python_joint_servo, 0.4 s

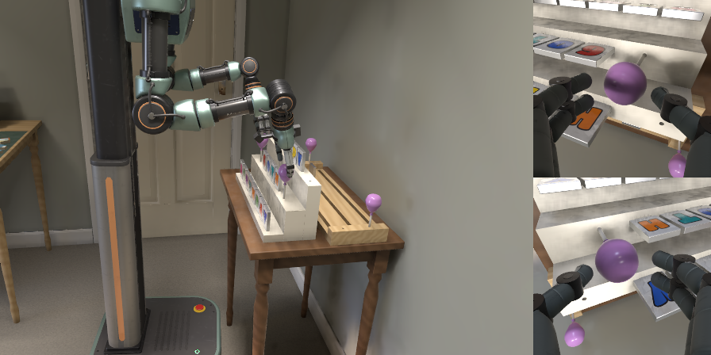R joints -9 4 114 26 -91 -90, 407 -167 212, 20 37 -91, -11 93 35, 57, tips 0 -38 145, 12 37 146, -12 37 146. L joints -17 2 121 20 -91 -78, 369 170 213, 21 -32 -93, -11 93 -34, 57, tips 0 38 145, 12 -37 147, -12 -36 147. Torso joints 928. Base. Camera 195 -1319 630, 12 92 -37, 99 -11 6
right.servo_j([-0.165, 0.072, 1.985, 0.446, -1.593, -1.563])
right.gripper.move(0.057)
right.move_thumb(0.000, -0.038, 0.145)
right.move_index(0.012, 0.037, 0.146)
right.move_middle(-0.012, 0.037, 0.146)
left.servo_j([-0.296, 0.035, 2.113, 0.352, -1.586, -1.360])
left.gripper.move(0.057)
left.move_thumb(0.000, 0.038, 0.145)
left.move_index(0.012, -0.037, 0.147)
left.move_middle(-0.012, -0.036, 0.147)
torso.move(0.928)
base.move(0.000, 0.000, 0.000)

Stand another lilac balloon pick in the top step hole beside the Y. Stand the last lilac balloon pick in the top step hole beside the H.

right.servo_j([-0.039, 0.142, 1.918, 0.473, -1.604, -1.541])
right.gripper.move(0.059)
right.move_thumb(0.000, -0.039, 0.145)
right.move_index(0.012, 0.038, 0.146)
right.move_middle(-0.012, 0.038, 0.146)
left.servo_j([-0.175, 0.215, 2.052, 0.497, -1.601, -1.276])
left.gripper.move(0.059)
left.move_index(0.012, -0.038, 0.147)
left.move_middle(-0.012, -0.037, 0.147)
